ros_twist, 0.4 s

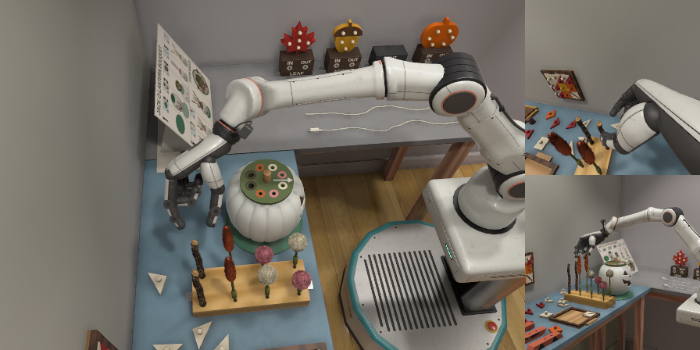R 846 75 256, 0 65 -76, 100 0 -1, 26, tips 22 34 177, 22 99 178, 9 62 106, -14 57 94, -31 55 85. Base. Camera 763 539 1057, -8 -58 -81, -100 9 3

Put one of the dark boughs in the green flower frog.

twist: {linear: {x: 0.008, y: 0.016, z: -0.009}, angular: {x: 0.01, y: -0.01, z: 0.05}}
gripper: {position: 0.026}
thumb: {thumb_x: 0.000, thumb_y: 0.000, thumb_z: 0.000}
index: {index_x: 0.000, index_y: 0.000, index_z: 0.000}
middle: {middle_x: 0.000, middle_y: 0.000, middle_z: 0.000}
ring: {ring_x: 0.000, ring_y: 0.000, ring_z: 0.000}
little: {little_x: 0.000, little_y: 0.000, little_z: 0.000}
cmd_vel: {linear: {x: 0.000, y: 0.000}, angular: {z: 0.000}}
